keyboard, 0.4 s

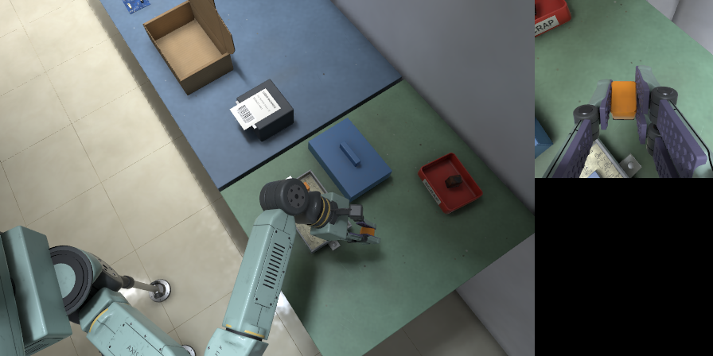R 152 868 203, 72 69 -11, -15 0 -99, 20. Base. Camera 992, -7 93 36, 100 8 0

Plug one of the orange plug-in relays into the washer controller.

> a35 w20 q16 x8
